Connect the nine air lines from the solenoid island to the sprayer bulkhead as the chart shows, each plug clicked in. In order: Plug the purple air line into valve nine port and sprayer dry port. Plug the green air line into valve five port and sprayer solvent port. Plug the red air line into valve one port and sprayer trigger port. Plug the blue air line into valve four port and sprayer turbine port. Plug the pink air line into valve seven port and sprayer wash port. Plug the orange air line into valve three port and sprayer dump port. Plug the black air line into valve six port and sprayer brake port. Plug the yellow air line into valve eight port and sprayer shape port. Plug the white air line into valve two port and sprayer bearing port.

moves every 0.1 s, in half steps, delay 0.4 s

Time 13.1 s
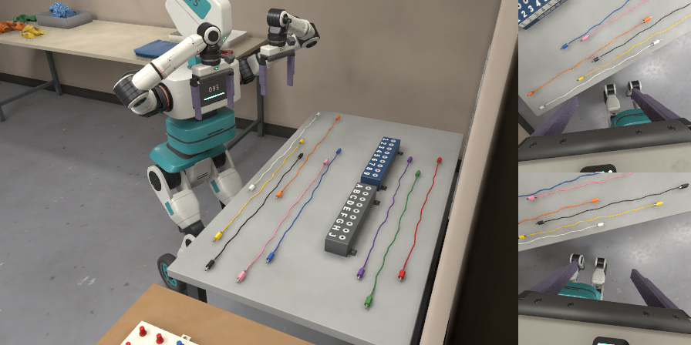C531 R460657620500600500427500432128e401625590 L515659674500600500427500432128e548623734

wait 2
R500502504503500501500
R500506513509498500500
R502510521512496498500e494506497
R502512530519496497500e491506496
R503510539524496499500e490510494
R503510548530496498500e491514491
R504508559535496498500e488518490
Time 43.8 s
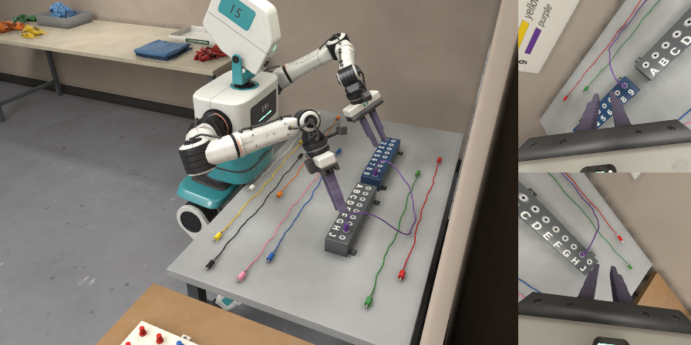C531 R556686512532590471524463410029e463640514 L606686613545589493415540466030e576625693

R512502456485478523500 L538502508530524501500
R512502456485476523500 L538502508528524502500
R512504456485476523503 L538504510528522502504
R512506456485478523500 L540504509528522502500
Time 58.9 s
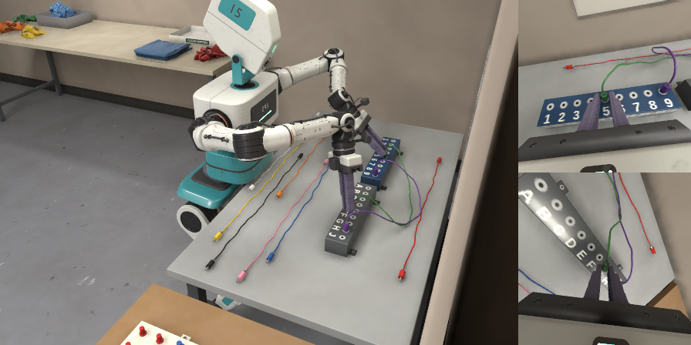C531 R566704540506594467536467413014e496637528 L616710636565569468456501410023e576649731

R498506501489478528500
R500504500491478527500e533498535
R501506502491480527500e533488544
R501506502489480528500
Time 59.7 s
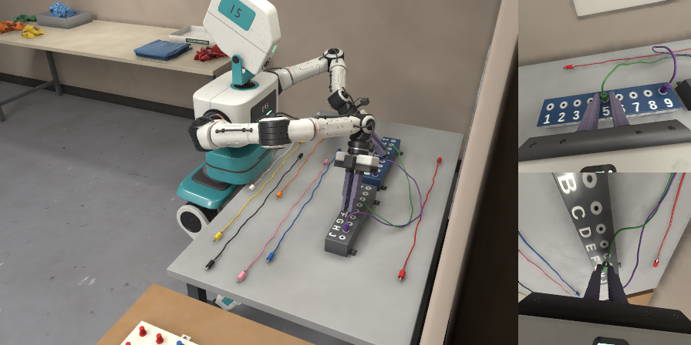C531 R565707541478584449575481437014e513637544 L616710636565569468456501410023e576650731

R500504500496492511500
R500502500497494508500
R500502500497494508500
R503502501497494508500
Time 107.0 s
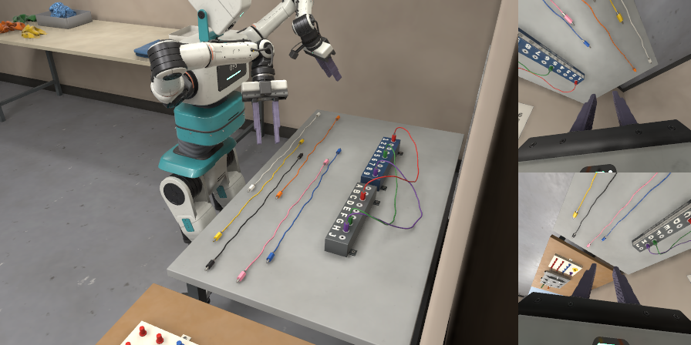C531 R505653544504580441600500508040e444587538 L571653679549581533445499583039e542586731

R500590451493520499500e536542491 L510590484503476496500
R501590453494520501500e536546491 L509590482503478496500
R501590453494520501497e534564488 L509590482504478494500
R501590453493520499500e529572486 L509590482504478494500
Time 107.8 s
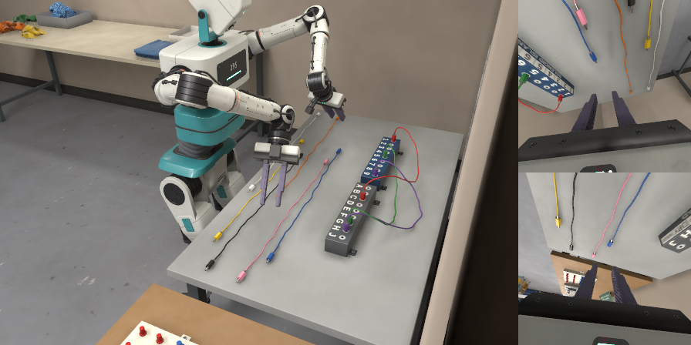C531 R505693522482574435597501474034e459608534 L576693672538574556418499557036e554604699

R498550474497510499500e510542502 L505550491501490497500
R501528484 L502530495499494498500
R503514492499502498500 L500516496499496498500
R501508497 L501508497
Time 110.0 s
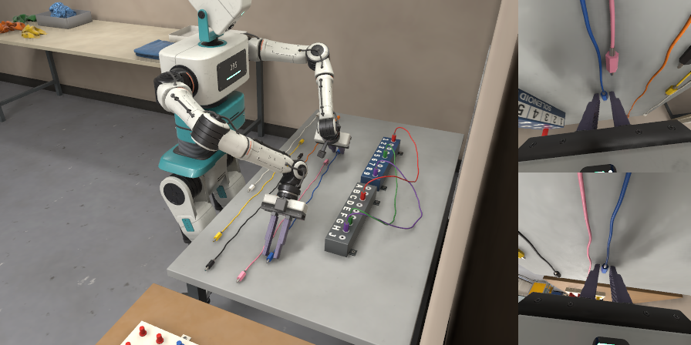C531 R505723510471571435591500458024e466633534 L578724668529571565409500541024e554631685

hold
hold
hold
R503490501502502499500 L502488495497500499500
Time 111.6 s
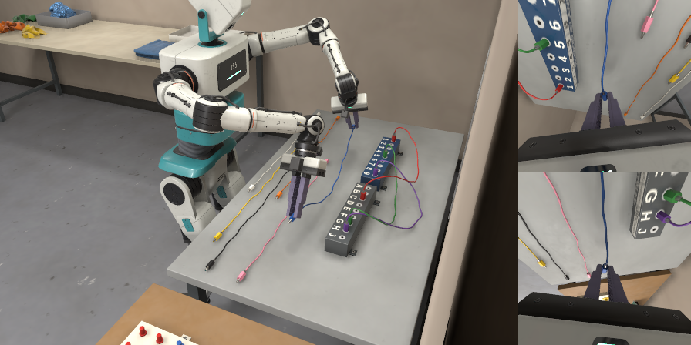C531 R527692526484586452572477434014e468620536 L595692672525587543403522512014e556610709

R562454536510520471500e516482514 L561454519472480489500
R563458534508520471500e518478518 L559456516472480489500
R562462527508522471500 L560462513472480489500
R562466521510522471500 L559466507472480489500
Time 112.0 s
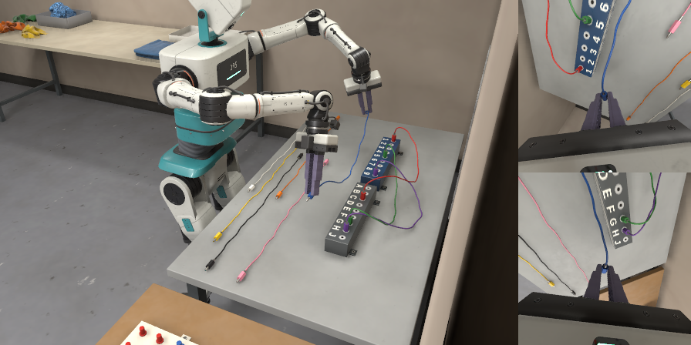C531 R539682535494592460556470423014e472616539 L607681677526592529405529493014e554607722

R562470514511520472500 L558470501472480489500
R563474510510520471500 L560474495472478489500
R562480503510520471500 L560480491472478489500e503502496
R562486494508520471500 L559486484472480489500
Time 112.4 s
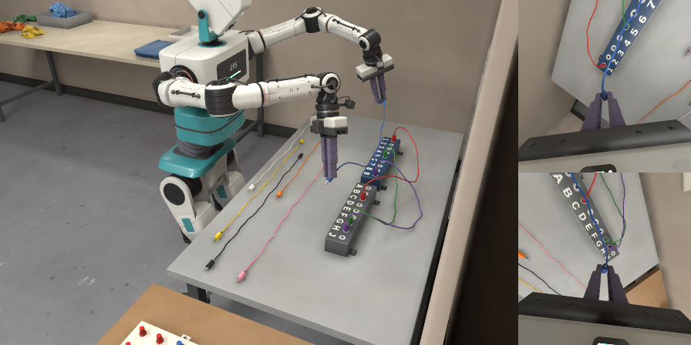C531 R553673541508594467535466413014e475613542 L620673679530594513410533472014e553607729

R563492487508522471500 L558490478472480489500
R564498484510522471500 L556498473472480489500
R563502483510520471500 L555502466472480489500
R559508484508520471500 L550504460471480487500
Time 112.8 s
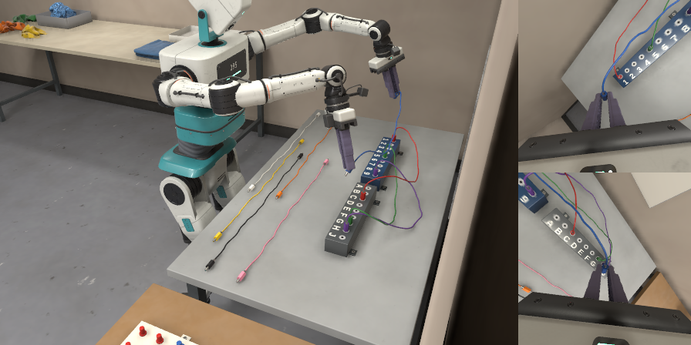C531 R567668542524593472513468406014e478614545 L634668677536593499419531450014e553608728

R561510492510520471500e510512506 L542510455471480487500
R562516508510520471500e512516510 L533516448472480489500e505514488
R560520522508522471500 L522522440472480489500e505512488
R558530541508522471500 L503530429474480488500
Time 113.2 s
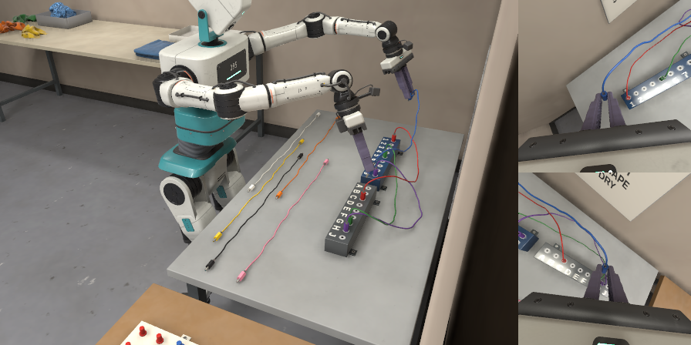C531 R583669538541587473488476404014e481618546 L647668669546587484432523430014e555613725

R553540563507518474500 L481538420475482490500
R541544580506516477500 L463544420476484492500
R525544588507514479500 L448544425479486493500
R501538589506512481500e510518511 L429538446484488494500e498500510
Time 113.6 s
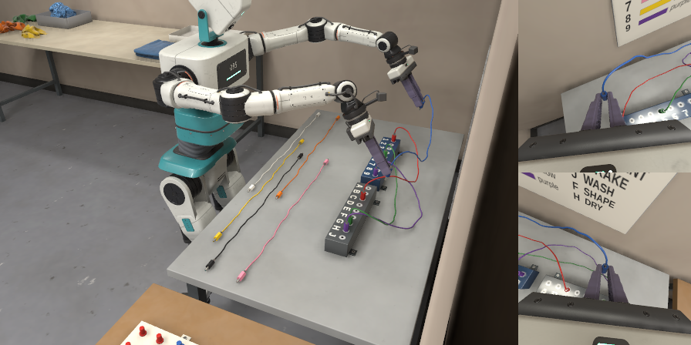C531 R595673543553580472470487406014e485622550 L650673657555580476444514418014e556616722

R471528586505510487500 L413528471488492497500e493492528
R440516574504506494500 L405518502490494498500
R417512558 L405512529
R427530538 L426528532
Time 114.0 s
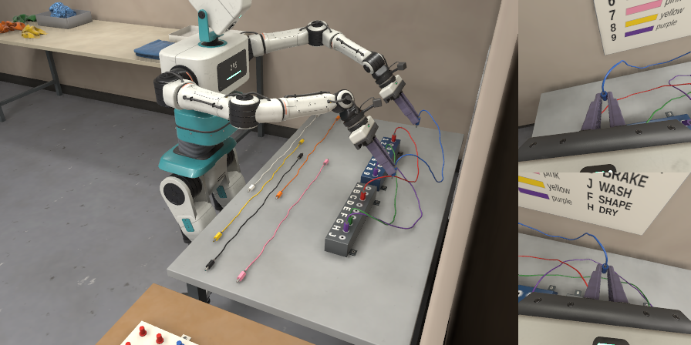C531 R600683562562572469458497409014e489628554 L639683641563572471454504411014e557618722

R462562514e491526491 L465560519e496512520
R493578499e503534505 L495578504e505528493
R506568495500500500500e504532507 L508568498
R507546496e504526507 L507546496
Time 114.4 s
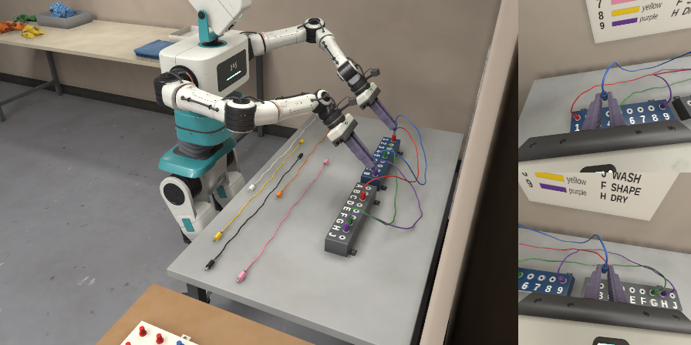C531 R584689576564571469456500410014e485630549 L618689645564570469456500410014e554619734

R505524497e503516505 L505524497
R502514499e501504502 L502514499
R501508497 L503508501
L503502501
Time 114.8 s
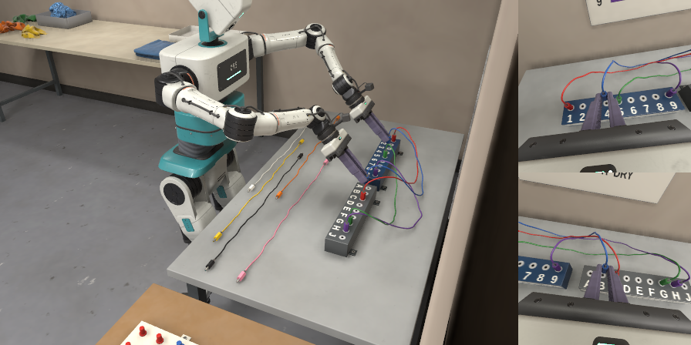C531 R585702575563571469456500410014e486637550 L619701644564571469456500410014e555625731

L500500500
hold
hold
R500500500
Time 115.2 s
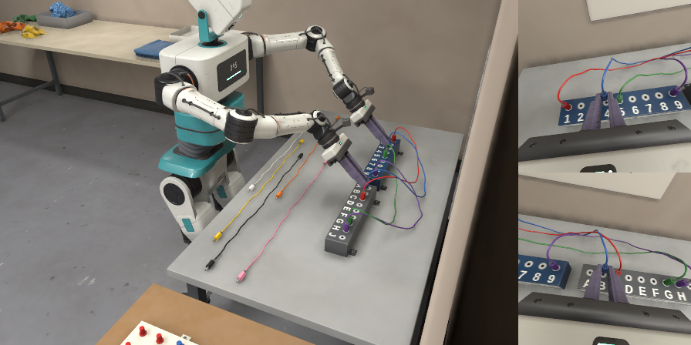C531 R586704575563571469456500410014e486638551 L620703644564571469456500410014e556626731

R500504500499500498500 L497506499499500503500
R498508501496500497500 L496514500
R499510503 L497514499498500501500
R501510502499500498500 L499510498
R500510500 L500508500
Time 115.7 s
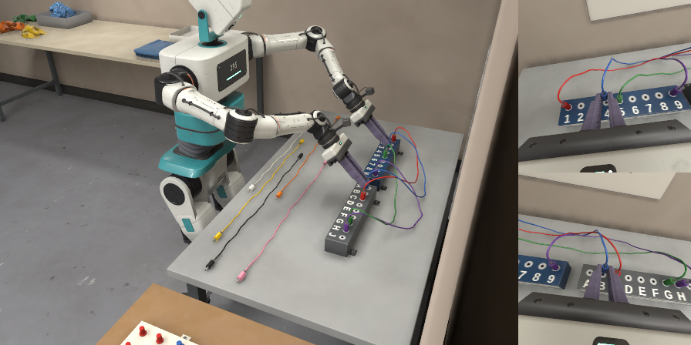C531 R586704575564570469456500410014e486638551 L620704644563571469456500410014e556626731

R499510498 L500508500
R500508500 L500508500
R500508500 L500510500
R499512498 L499514498
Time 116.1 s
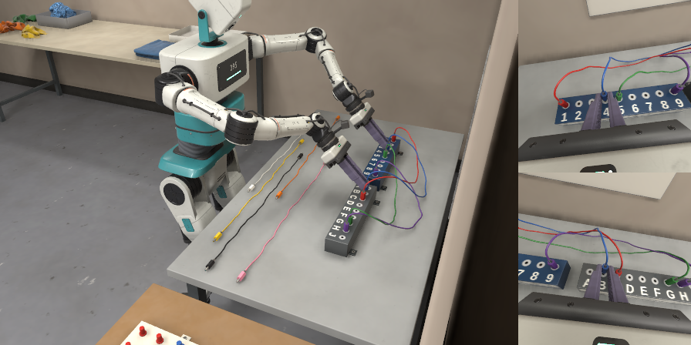C531 R586706575565569468456499410014e486640551 L619707644563571469456499410014e556628730

R499518498 L499518498
R499522498 L499520498
R500522500 L499522498
R500528500 L499528498
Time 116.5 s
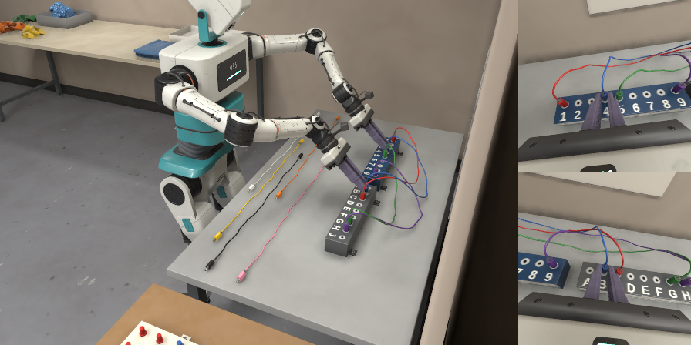C531 R585708575565569468456499410014e486641552 L619708644564571469457499410014e556629730

R499532498 L499532498
R499528498 L499528498
hold
R499518498 L499518498
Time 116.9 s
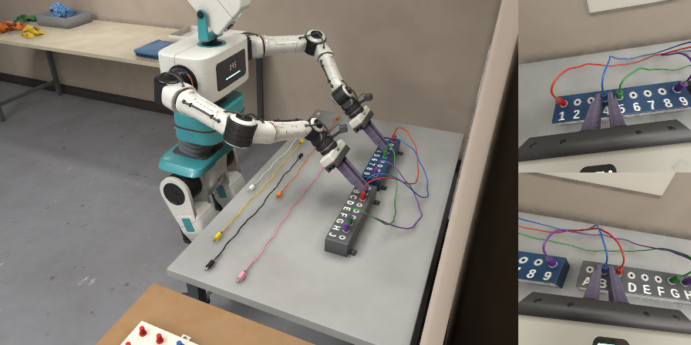C531 R585710575566568467456499410014e486642552 L619710644564570469457499410014e556631730

R499510498 L499512498
R499504498 L499504498
R499498498 L499498498
R499496498 L499496498
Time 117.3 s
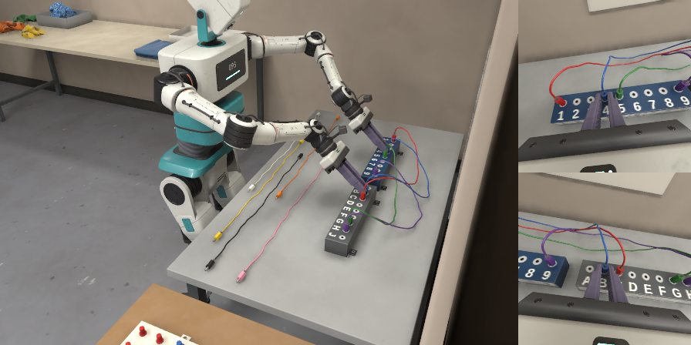C531 R585710575566568467456499410014e486643552 L619711644564570469457499410014e556631730

hold
hold
R499496498500502500514 L499496498500500500515
R499496498500502500508 L499496498500500500508
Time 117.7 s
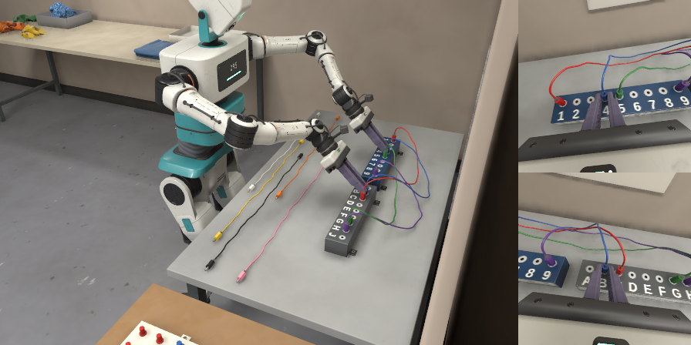C531 R586710575565569468456499410014e486642552 L619710644563571469457499410014e556631730

hold
hold
hold
hold
R492492506 L493494508e498490510
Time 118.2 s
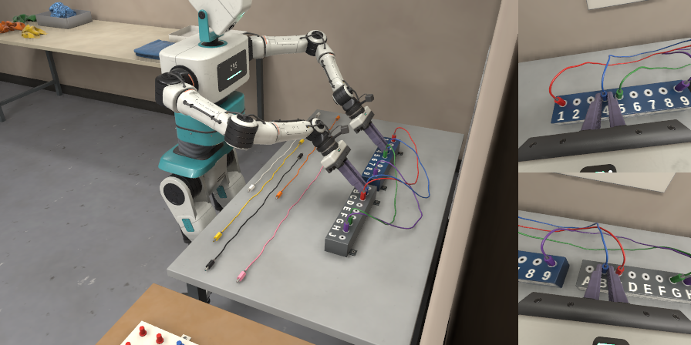C531 R586710575564570468456500410014e486642552 L619710644563571469457499410016e556630730

R476474514e495480489 L476476514e494480523
R456466510498496505500e484468477 L461464517505504502500e490474529
R438470492495490513500 L450468516513510505500e492466520
R432482475493484521500 L451480509521516507500
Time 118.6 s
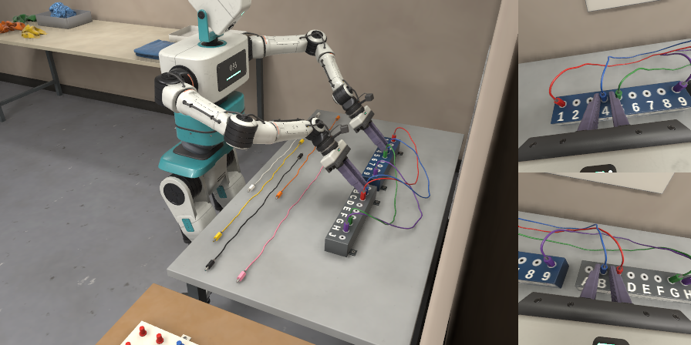C531 R585709575564569468455499410022e485641551 L619710644563571469456499410022e556629730

R434494461492480529500 L456492506527520509500
R437502453491480531503e461462466 L461502501529522510503
R439506452491480531500e463466469 L464506500529522510500
R442506450490478529500e463472474 L466506499529522510500e505486482
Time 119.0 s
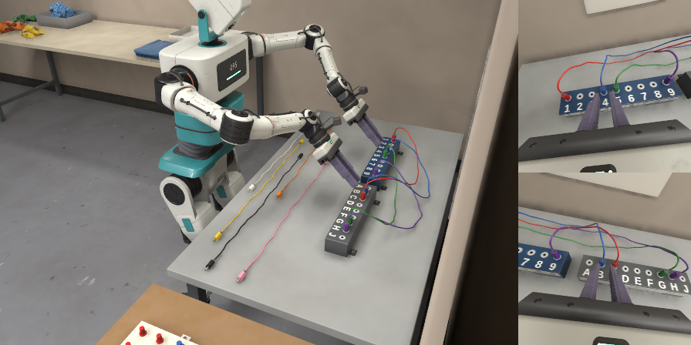C531 R572702574560574470463493408022e479635544 L609703647559576471450506414022e554623735

R442510450490478529500 L467508501529522510500e506484466
R443508452490480529500 L467508501529520510500
R443508448491480531500 L468506498529520510500
R443508448491480531500 L469508500529522510500
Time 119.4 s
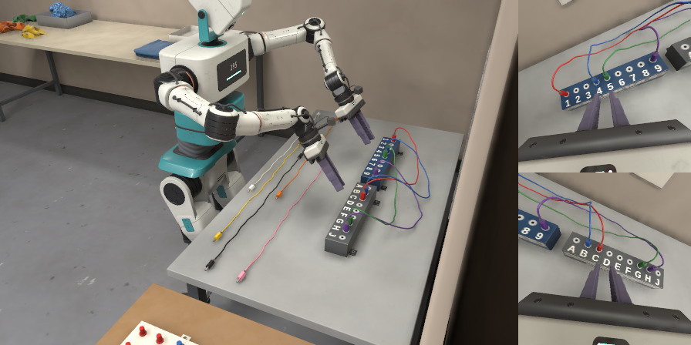C531 R559703563547584473482479404025e470627537 L600703648549585480435520427025e555617730

R445508447490480529500 L470510499529522510500
R445510447490480529503 L470510499528520511503
R444508445490480529500e480488492 L470508499528520511500
R444508445490480529500e484484494 L470508499529522510500
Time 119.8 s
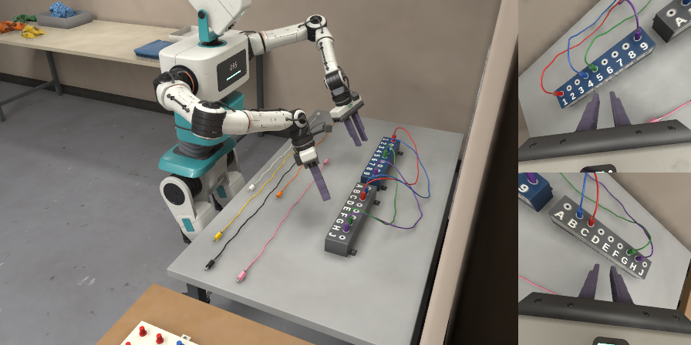C531 R546705552531591473503470405025e463624533 L593705648540592492422529444025e556613721

R443508448490480529500 L471508501529522508500
R445508447490480529500 L471508501529520508500
R444508445490480529500 L471508501529520510500
R444508445490480529500 L471508501529522510500
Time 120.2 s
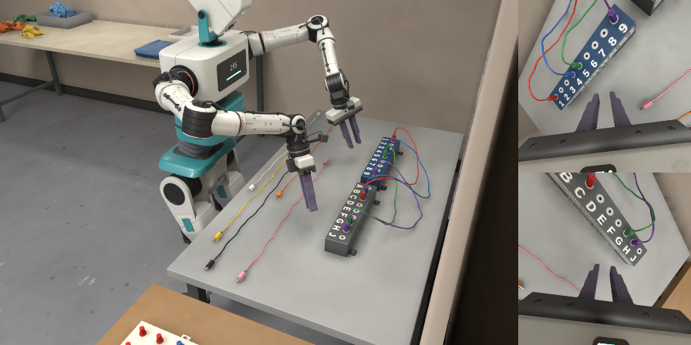C531 R535706542517594470523466409029e458622531 L587706647533594505413532462027e557612710

R444508445490480529500 L470508499527522509500
R444508445490480529503 L470510499527522509503
R446508444490478529500e492494497 L473510500529520508500e489506445
R443510443490478529500 L473510500529520508500e486508440
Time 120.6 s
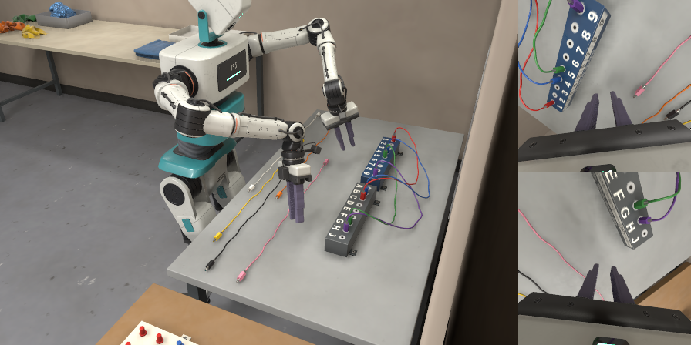C531 R521709528499593464547468418028e454621529 L580708647528593524406531488028e556613699

R443510443490480529500 L472510498529522510500
R442512441490480529500 L470512499529522510500
R442512441490480529500e483522493 L472514498527522509500
R442514441489480528500e479522493 L472514498527522509500
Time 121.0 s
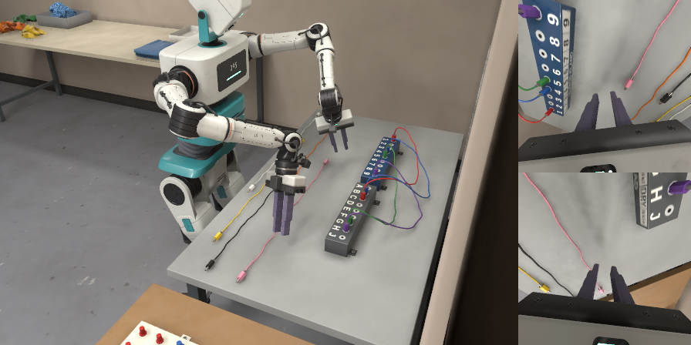C531 R510710517487589457564474428028e452621528 L575710647527589537404526507032e554615687

R444514440489480528500e479526493 L472514498529520508500
R449512447490482525500e474524493 L475512499526518507500
R458512456493486521500e484518494 L479510499521516506500
R470508470494490516500e489514496 L486508498513512505500
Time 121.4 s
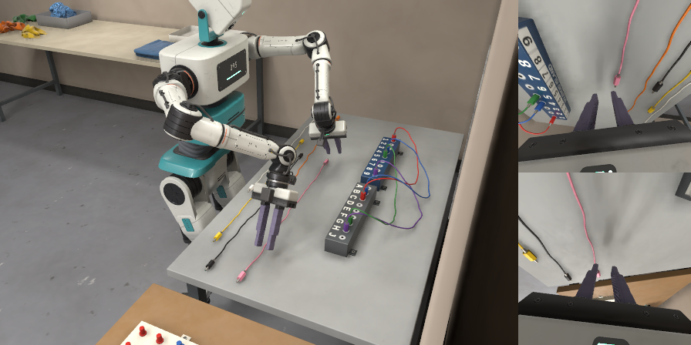C531 R495714502474580446581487442031e448624527 L567713647528580553406513531031e550620675

R484504481497494508500e489510496 L493506499509506505500
R490502489498496505500 L496504500505504502500
R496500495
R499500498
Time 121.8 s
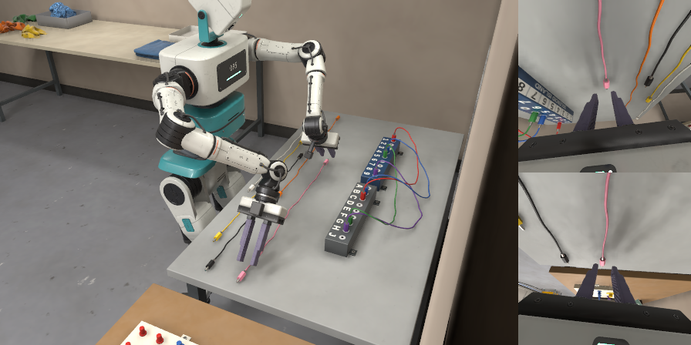C531 R486716492468572438588498453031e444629526 L563716647531572562410502543031e546625667

L500500500500500500500
hold
hold
R500512500500498500492 L501512502500500500492
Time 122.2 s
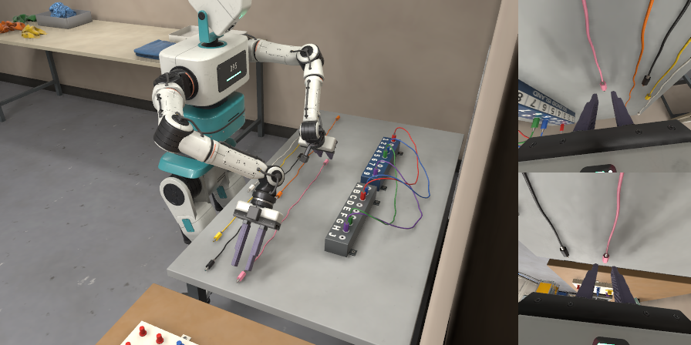C531 R485716491468571437589500454031e443629525 L562716647532571563411500545031e545626666

R499524498 L501524502
R499526498500498500500 L500526500
R500522500 L500522500
R500518500 L498520501
R500516500 L498518501
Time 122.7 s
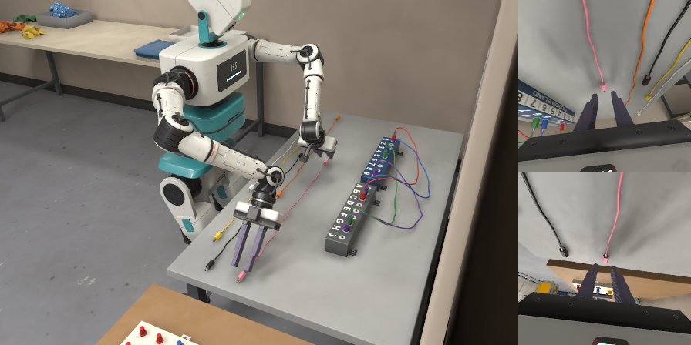C531 R484718491468571437589500455031e443631526 L562718647532571563411500545031e545628666

R500510500
R500504500 L502502499
hold
R500502500500500500476 L500502500500500500476
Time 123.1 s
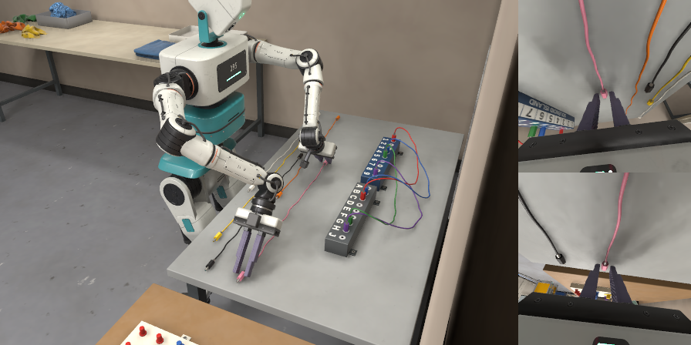C531 R484723491468571437590500455023e445633526 L562723647532571563411500545023e544632665

hold
hold
hold
hold
